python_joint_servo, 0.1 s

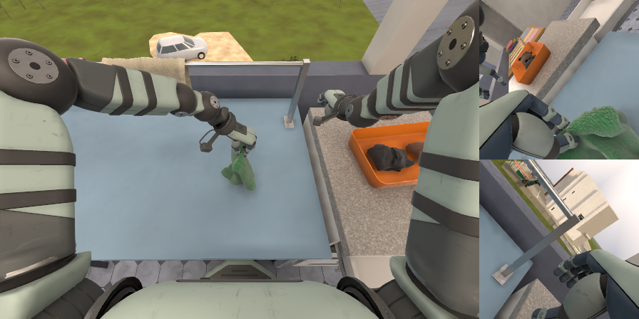R joints 140 0 -15 110 -16 24 -4, 597 -264 1019, 29 0 -96, 96 -1 29, 50, tips 12 8 104, 18 70 106, 3 70 105, -10 71 102. L joints 122 12 37 96 0 -27 -81, 476 -15 964, 0 0 -100, 1 100 0, 4, tips 14 -24 105, 18 -41 105, 3 -40 106, -11 -39 102. Torso joints 757. Base. Head 0 57. Camera 125 -1 1476, 54 0 -84, 0 -100 0
right.servo_j([2.438, -0.005, -0.266, 1.919, -0.280, 0.418, -0.077])
right.gripper.move(0.050)
right.move_thumb(0.012, 0.008, 0.104)
right.move_index(0.018, 0.070, 0.106)
right.move_middle(0.003, 0.070, 0.105)
right.move_ring(-0.010, 0.071, 0.102)
left.servo_j([2.125, 0.205, 0.644, 1.669, 0.002, -0.468, -1.406])
left.gripper.move(0.004)
left.move_thumb(0.014, -0.024, 0.105)
left.move_index(0.018, -0.041, 0.105)
left.move_middle(0.003, -0.040, 0.106)
left.move_ring(-0.011, -0.039, 0.102)
torso.move(0.757)
base.move(0.000, 0.000, 0.000)
head.move(0.000, 1.000)

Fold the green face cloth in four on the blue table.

left.gripper.move(0.001)
left.move_thumb(0.019, -0.067, 0.082)
left.move_index(0.014, -0.017, 0.091)
left.move_middle(0.005, -0.028, 0.098)
left.move_ring(-0.011, -0.038, 0.102)
